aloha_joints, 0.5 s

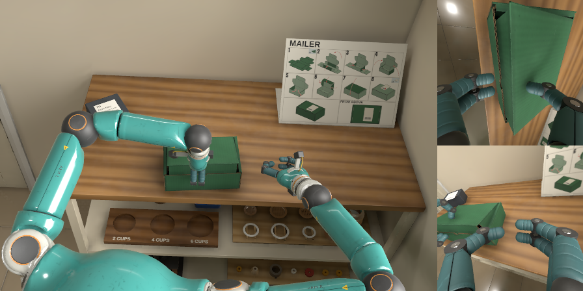R joints 79 111 -50 121 -83 12 -72, 592 -272 152, 75 52 -41, 49 -85 -18, 16, tips 0 -17 129, 12 16 130, -12 16 131. L joints 141 35 -86 89 -91 87 97, 554 -49 102, 35 7 -93, 91 20 36, 47, tips 0 33 129, 12 -31 131, -12 -31 131. Torso joints 299. Base. Camera -358 -273 1234, 66 12 -74, 23 -97 4
[2.460, 0.607, -1.506, 1.557, -1.586, 1.517, 1.686, 0.37, 0.000, 0.033, 0.129, 0.012, -0.031, 0.131, -0.012, -0.031, 0.131, 1.385, 1.945, -0.867, 2.120, -1.449, 0.217, -1.260, 0.13, 0.000, -0.017, 0.129, 0.012, 0.016, 0.130, -0.012, 0.016, 0.131, 0.299, 0.000, 0.000, 0.000]

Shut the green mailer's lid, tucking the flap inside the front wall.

[2.394, 0.594, -1.476, 1.475, -1.488, 1.520, 1.605, 0.36, 0.000, 0.031, 0.129, 0.012, -0.031, 0.131, -0.012, -0.031, 0.131, 1.384, 1.949, -0.868, 2.121, -1.437, 0.214, -1.271, 0.13, 0.000, -0.017, 0.129, 0.012, 0.015, 0.130, -0.012, 0.016, 0.131, 0.299, 0.000, 0.000, 0.000]
